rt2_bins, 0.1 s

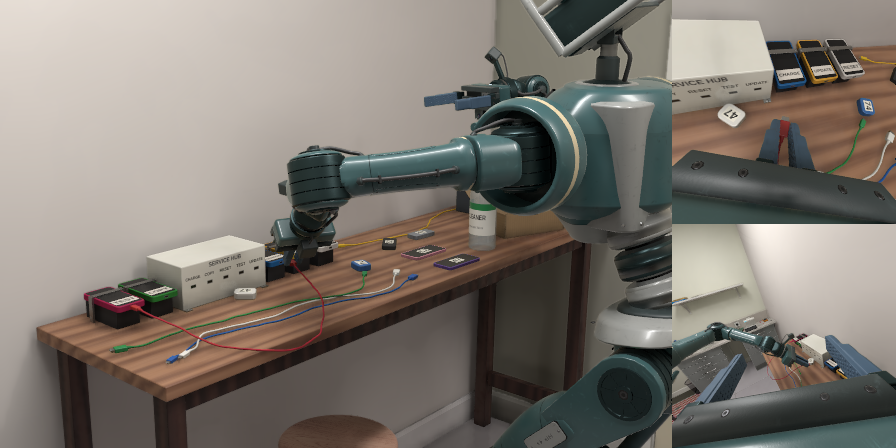R 410 -72 372, 38 92 -7, 92 -38 -5, 110. L 563 212 79, 63 -31 -71, -44 -90 1, 13. Base. Camera -687 1432 599, 66 -71 -25, -73 -68 0

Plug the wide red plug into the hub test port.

0 128 128 128 128 128 128 0 133 137 125 128 128 143 255 128 128 128
